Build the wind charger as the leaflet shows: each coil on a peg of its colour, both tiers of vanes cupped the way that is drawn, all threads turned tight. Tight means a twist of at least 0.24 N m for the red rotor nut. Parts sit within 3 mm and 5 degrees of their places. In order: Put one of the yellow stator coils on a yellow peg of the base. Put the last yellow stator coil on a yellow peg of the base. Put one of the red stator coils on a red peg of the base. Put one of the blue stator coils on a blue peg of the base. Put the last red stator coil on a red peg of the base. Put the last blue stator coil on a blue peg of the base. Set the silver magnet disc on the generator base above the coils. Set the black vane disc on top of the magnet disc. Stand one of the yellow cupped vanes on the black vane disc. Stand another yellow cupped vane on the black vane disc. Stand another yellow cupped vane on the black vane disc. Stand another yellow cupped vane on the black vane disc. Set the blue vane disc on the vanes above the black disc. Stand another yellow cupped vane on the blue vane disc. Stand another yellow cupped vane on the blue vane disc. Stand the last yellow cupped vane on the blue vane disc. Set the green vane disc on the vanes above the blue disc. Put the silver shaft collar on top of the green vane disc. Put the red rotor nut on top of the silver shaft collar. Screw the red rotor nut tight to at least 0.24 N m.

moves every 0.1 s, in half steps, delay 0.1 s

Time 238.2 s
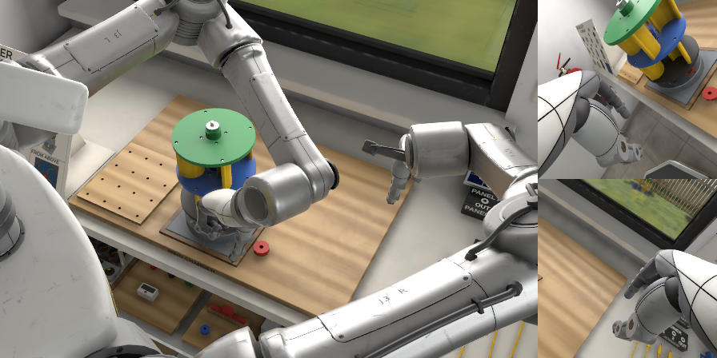C546 R553704445483598506533500594023t514524634i516578636m507546580r489543571e561617340 L479719425485598491561503421027t514479634i517420636m507453580r490457571e467630471

L523554545499540503500
L524556547499542503500
L525556548498542501500
L523558551499540503500
L524560553501540502500
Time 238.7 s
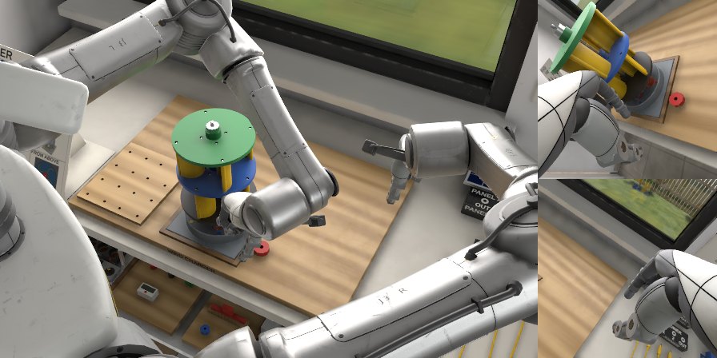C546 R553704445483598506533500594023t514524634i516578636m507546580r489543571e561617340 L486734437479598496528502404027t514479634i517420636m507453580r490457571e467635471

L527562554501540502500
L527564556501542502500e490532508
L527566554501540502500
L522562547500534500500
L516552537500526500500
